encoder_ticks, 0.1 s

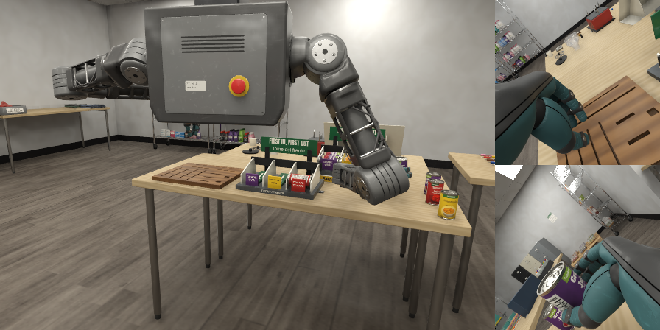R joints -17 28 -7 103 117 87 3, 416 -538 130, 79 -61 -9, -61 -79 4, 46, tips 14 16 124, 24 77 125, 6 77 125, -10 42 56. L joints 44 76 -55 122 51 -51 41, 519 299 222, 10 -4 -99, -97 20 -10, 16, tips 15 -31 125, 24 -62 126, 6 -62 126, -10 -40 66. Torso joints 397. Base. Camera -834 -244 431, 95 21 -24, 21 -98 0
1856,2370,1965,3222,3377,3037,2087,46,14,16,124,24,77,125,6,77,125,-10,42,56,2552,2918,1424,3435,2623,1467,2518,16,15,-31,125,24,-62,126,6,-62,126,-10,-40,66,397,0,0,2048

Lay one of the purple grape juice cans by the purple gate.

1867,2365,1909,3230,3256,3060,2130,31,20,63,106,22,51,118,5,52,116,-11,43,56,2552,2916,1424,3434,2622,1466,2518,16,15,-31,125,24,-62,126,6,-62,126,-10,-41,66,397,0,0,2048
